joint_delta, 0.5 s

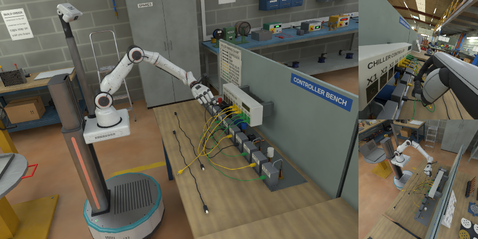R joints -7 41 89 125 -80 -5, 771 -153 194, 42 -42 -81, -10 -90 42, 2, tips 25 51 154, 26 83 156, 9 64 88, -15 61 79, -31 59 72. Torso joints 546. Base. Camera 284 -1569 912, 14 87 -47, 97 -22 -11

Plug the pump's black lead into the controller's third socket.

R508520445563489467498t503519491i503481489m500500500r500500499l501500500 B500500500
